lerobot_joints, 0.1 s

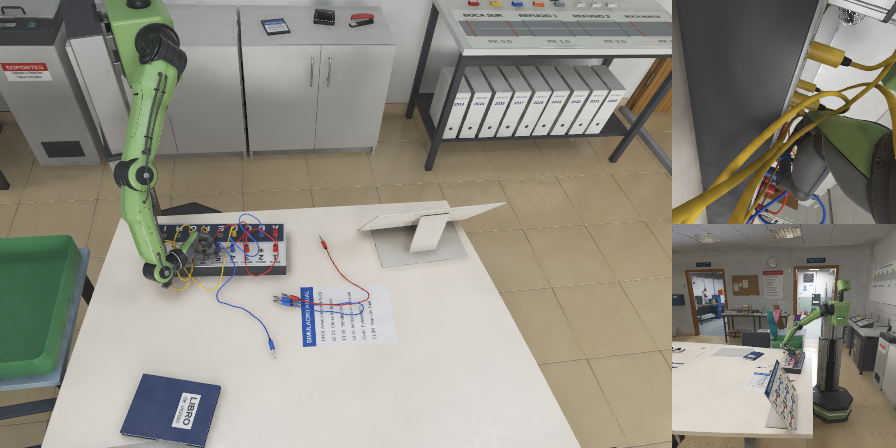R joints -46 44 39 92 -48, 93 -499 80, 94 -17 -30, 19 98 4, 0, tips 16 36 106, 18 58 109, 6 45 63, -10 43 56. Torso joints 768. Base. Camera -34 -1452 1358, 31 55 -77, 91 -40 8
{"j1.pos": -46.2, "j2.pos": 43.7, "j3.pos": 38.7, "j4.pos": 92.4, "j5.pos": -48.4, "grip.pos": 0, "thumb_x.pos": 15.8, "thumb_y.pos": 36.2, "thumb_z.pos": 106.1, "index_x.pos": 18.3, "index_y.pos": 58.1, "index_z.pos": 108.6, "middle_x.pos": 6.0, "middle_y.pos": 44.6, "middle_z.pos": 63.1, "ring_x.pos": -10.0, "ring_y.pos": 43.4, "ring_z.pos": 55.8, "t1.pos": 767.7, "forward.pos": 0.0, "left.pos": 0.0, "turn_left.pos": 0.0}

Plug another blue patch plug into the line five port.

{"j1.pos": -45.2, "j2.pos": 43.0, "j3.pos": 37.6, "j4.pos": 92.1, "j5.pos": -48.3, "grip.pos": 0, "thumb_x.pos": 20.6, "thumb_y.pos": 56.8, "thumb_z.pos": 93.0, "index_x.pos": 22.6, "index_y.pos": 37.9, "index_z.pos": 94.9, "middle_x.pos": 6.0, "middle_y.pos": 44.6, "middle_z.pos": 63.0, "ring_x.pos": -10.0, "ring_y.pos": 43.6, "ring_z.pos": 56.4, "t1.pos": 764.3, "forward.pos": 0.0, "left.pos": 0.0, "turn_left.pos": 0.0}
